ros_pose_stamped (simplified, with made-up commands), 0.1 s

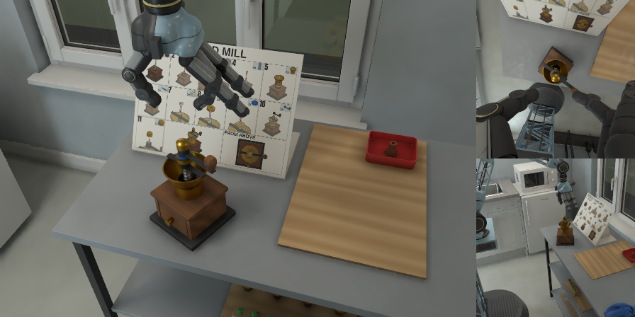R 697 2 317, 1 0 -100, 19 -98 0, 60, tips 0 -42 167, 30 124 157, 0 41 169, -30 125 157. Base. Camera 107 -351 769, 70 28 -66, 35 -94 -3
pose: {position: {x: 0.6969, y: 0.0021, z: 0.3171}, orientation: {x: -0.995, y: -0.096, z: -0.003, w: 0.001}}
gripper: {position: 0.0598}
thumb: {thumb_x: 0.0000, thumb_y: -0.0424, thumb_z: 0.1669}
index: {index_x: 0.0303, index_y: 0.1243, index_z: 0.1574}
middle: {middle_x: 0.0000, middle_y: 0.0408, middle_z: 0.1691}
ring: {ring_x: -0.0303, ring_y: 0.1248, ring_z: 0.1569}
base: {forward: 0.0000, left: 0.0000, turn_left: 0.000}

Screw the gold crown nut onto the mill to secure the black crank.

pose: {position: {x: 0.6967, y: 0.0021, z: 0.3322}, orientation: {x: -0.995, y: -0.096, z: 0.000, w: 0.001}}
gripper: {position: 0.0595}
thumb: {thumb_x: 0.0000, thumb_y: -0.0420, thumb_z: 0.1658}
index: {index_x: 0.0303, index_y: 0.1244, index_z: 0.1574}
middle: {middle_x: 0.0000, middle_y: 0.0406, middle_z: 0.1692}
ring: {ring_x: -0.0303, ring_y: 0.1249, ring_z: 0.1573}
